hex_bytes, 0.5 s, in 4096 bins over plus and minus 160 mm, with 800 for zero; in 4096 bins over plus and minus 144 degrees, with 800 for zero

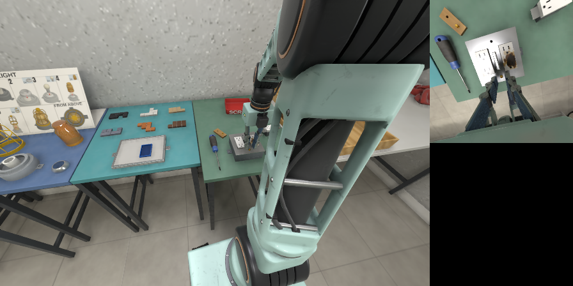R 148 460 445, 0 100 0, 99 0 17, 22. Base. Camera 549, 0 71 70, 100 0 0

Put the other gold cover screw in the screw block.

8008038C3800800800D74800800800
